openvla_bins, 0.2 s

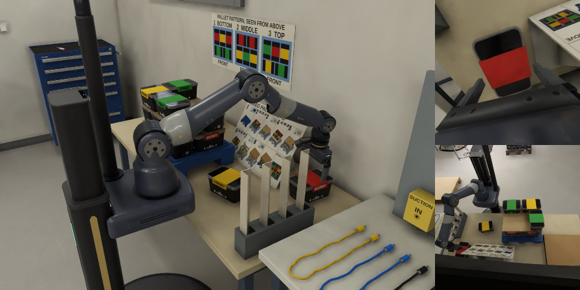R 383 104 1425, -4 85 53, -46 -48 74, 110. Base. Camera 841, -2 -90 -44

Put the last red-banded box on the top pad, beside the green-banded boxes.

129 139 133 128 126 129 255 128 128 128
